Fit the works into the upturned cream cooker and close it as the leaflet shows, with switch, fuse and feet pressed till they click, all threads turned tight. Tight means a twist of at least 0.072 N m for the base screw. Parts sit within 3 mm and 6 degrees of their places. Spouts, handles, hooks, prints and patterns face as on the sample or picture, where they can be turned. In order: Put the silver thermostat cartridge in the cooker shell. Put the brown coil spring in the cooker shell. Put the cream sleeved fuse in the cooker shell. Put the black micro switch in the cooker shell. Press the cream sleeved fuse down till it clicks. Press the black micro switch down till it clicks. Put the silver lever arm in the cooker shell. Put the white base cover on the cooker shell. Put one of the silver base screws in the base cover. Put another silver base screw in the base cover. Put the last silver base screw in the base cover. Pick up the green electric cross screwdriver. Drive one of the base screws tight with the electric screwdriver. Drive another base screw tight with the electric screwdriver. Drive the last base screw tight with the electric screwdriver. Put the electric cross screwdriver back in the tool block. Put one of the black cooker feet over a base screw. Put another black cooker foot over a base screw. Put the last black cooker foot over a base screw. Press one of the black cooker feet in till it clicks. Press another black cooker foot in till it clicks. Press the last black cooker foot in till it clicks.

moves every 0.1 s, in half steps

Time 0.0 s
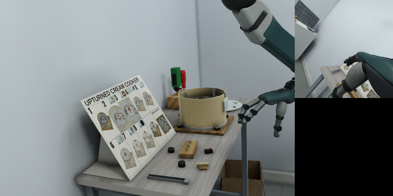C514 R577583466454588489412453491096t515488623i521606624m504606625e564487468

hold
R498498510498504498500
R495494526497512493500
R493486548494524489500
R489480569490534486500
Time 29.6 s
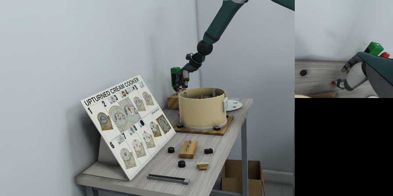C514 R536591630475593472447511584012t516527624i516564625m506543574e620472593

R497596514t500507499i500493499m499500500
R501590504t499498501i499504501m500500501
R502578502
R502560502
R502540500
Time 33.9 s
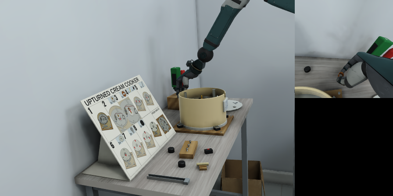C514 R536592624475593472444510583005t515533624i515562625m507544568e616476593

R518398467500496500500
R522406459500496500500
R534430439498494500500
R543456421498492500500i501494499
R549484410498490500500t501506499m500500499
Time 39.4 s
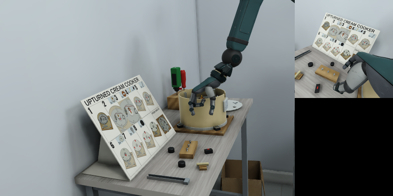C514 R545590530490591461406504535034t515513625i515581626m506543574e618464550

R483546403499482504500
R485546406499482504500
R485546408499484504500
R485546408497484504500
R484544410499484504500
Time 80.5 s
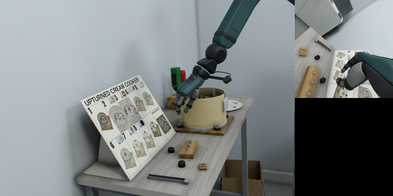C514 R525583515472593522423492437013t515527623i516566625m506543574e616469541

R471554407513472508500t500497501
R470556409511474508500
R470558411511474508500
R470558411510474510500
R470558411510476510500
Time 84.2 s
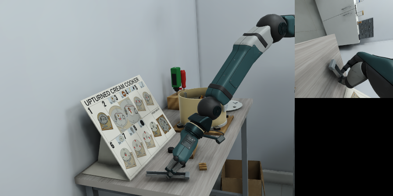C514 R508616470448582523459500409002t512535623i517559625m506544569e605515519

R511436516t506509498i500491497m500500497
R516430523500502500500t504508498i501493498m500500497
R519422530t502508498m500500497
R522414535500504498500t501510497i501491497m500500497
R524412535500504498500t500511497i501490497m500501498
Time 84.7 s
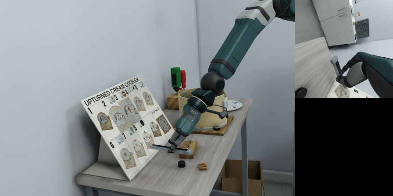C514 R513595477448582524458500409004t517533624i516559625m506544564e609493523

R522416535t500512496i501488496
R518426532500502500500t500515495i502486495m500501499
R513440527500502498500t501516494i503484494
R509458518500502498500
R506472511t501510497i502489497
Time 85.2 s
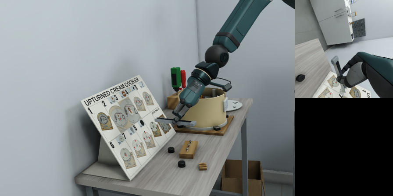C514 R517577484448582525456500410003t517534624i516559625m506545563e616476528

R503486507t500507498i501492498
hold
R500500502t500507498
Rt500506498i501492497
Ri501493498
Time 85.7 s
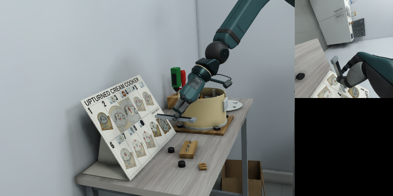C514 R518575485449582526455500410004t516533624i516560626m506545563e617474529

R500500500500500500500t500506499m500500501
R506504503t500509498i501492498
R513512508i501491497
R525524519
R538536527502500502500t500507498i501492497
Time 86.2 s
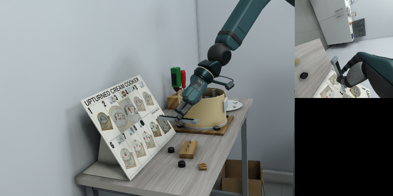C514 R520577486448582526455500411004t516534624i516560626m506545563e617474529

R548546535t500506498i501494498
R557556541502500502500
R563562546502500502500t500507498i501492498
R562564548502500502500t501511497i502489497
R562562548502500502500t501514495i502485495
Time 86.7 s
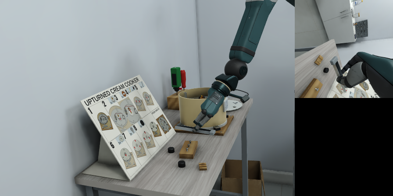C514 R536593498446580527455500410004t516533624i516560626m506545563e617473531

R565562547502500502500t501512496i502488496m500500499
R563562546502502502500t500508497i501491497
R559560546502502502500t500507498i501492497
R550554538
R537548529502500502500t500509497i501491497
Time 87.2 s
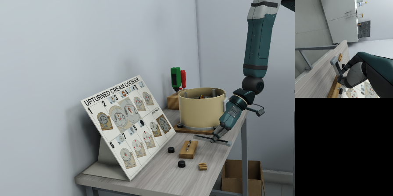C514 R552609510445578528455500411004t516533624i516559625m506545563e612480531

R523544519t501512497i502489497
R511540508t501513496i502488496
R502532502t501513496i502487496
R500522500t501512497i502488496
R500512500t500506498i501494498
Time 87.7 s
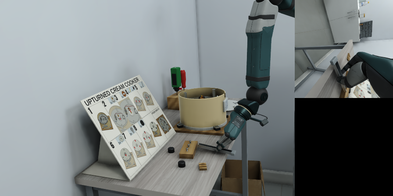C514 R556618512444578529455500411004t515534624i516560626m506545563e608488530

Rt500500499i501500500
Rt500498500i500502500
R500500500t500496500i499504500
Rt500492500i499508499m500500502
Rt500493500m500497504
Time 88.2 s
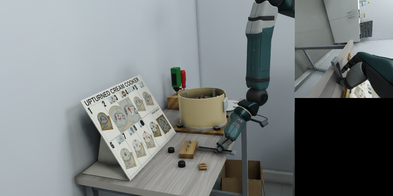C514 R556619512444578529455500411011t515529624i515564625m506545563e608488530

Rt500496500i500505500m500500505
Rm500499507
Rm500500506
Ri500499500m500500502
Rm500500502
Rm500500502
hold
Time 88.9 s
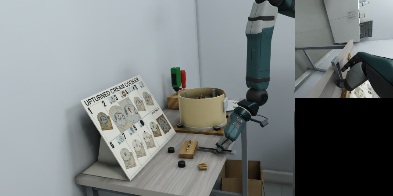C514 R556619512444578529455500411016t515525624i515569625m507543572e608488530

R500492500m500500502
R500476500
R501462504498502500500
R501456514494508497500
R500452531489516496500
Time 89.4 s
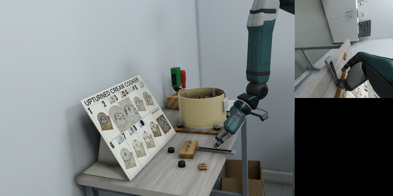C514 R556612513445579529452499412016t515525624i515569625m507543574e611482532

R503452547483526493500
R504448564478534490500
R505442574474540489500
R505438580471544491500
R507438583471544493500
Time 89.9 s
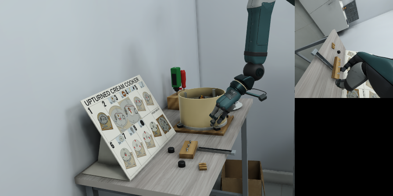C514 R558597530461589525426486434016t515525624i515569625m507543574e617467544

R507440583471546493500
R505440584471546493500
R507440585471546495500
R509442585470548496500
R509448585470548496500
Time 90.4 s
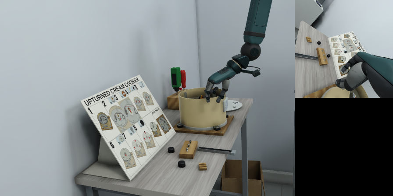C514 R561581551475596512405478477016t515525624i515569625m507543574e630453557

R508456587470548498500
R508466587471546501500
R508476587471546501500
R511486585471548501500
R511494585471548503500
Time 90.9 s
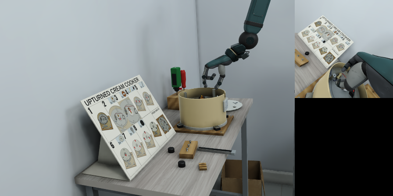C514 R563573572476597494406479526016t515525624i515569625m507543574e639448566

R513500586471548505500
R513502586472548507500
R513502586472546507500
R513502584472546507500
R515502584474546509500
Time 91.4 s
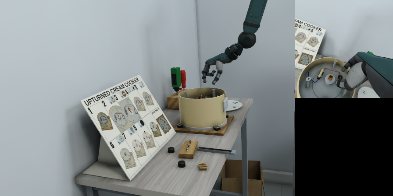C514 R566573594465591480429488569016t515525624i515569625m507543574e640449575

R515502582473544511500
R514504576476540510500
R513504563480534509500
R510510547486524508500
R507522528493514505500
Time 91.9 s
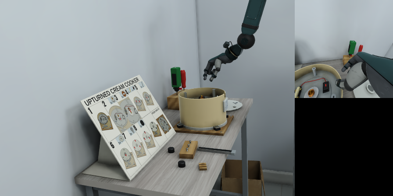C514 R568574611449583477457499590016t515525624i515569625m507543574e639451582

R503522515498506502500
R501512506
hold
hold
hold
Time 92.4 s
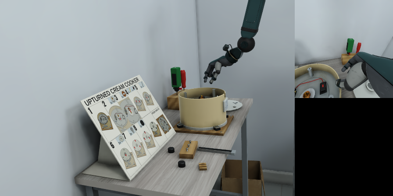C514 R568577612448582477460500591016t515525624i515569625m507543574e637453584

B502500500
B506500502
B514500506
B521500510
B529500513
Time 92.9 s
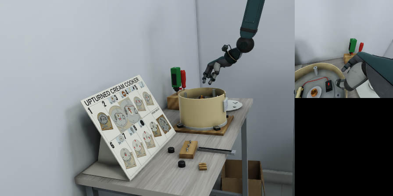C514 R565577606448582476458500591016t515525624i515569625m507543574e634453579

B535501515
B541501518
B547501519
B553501521
B557501524
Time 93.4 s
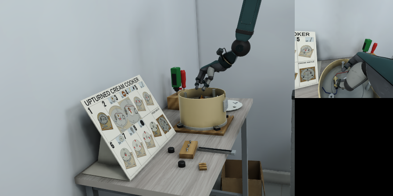C514 R551577577450582473452500588016t515525624i515569625m507543574e622453555

B561501525
B565502527
B568502529
B570502528
B571502527
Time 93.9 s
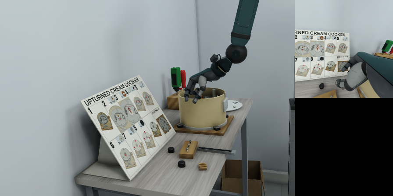C514 R535577531453582468443500582016t515525624i515569625m507543574e608453517

B572502529
B571502529
R500498498 B571502529
B569502528
R500500498 B566502527
